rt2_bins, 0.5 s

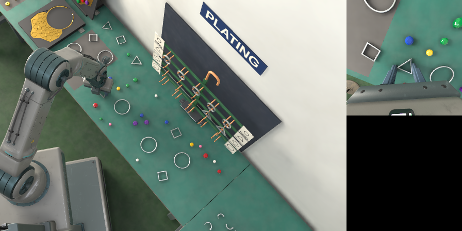R 409 -304 13, 1 0 -100, -45 -90 0, 41. Base. Camera -181 -359 1485, 28 -15 -95, -21 -97 9

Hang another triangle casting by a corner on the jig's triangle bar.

0 119 106 158 105 112 127 186 128 128 128
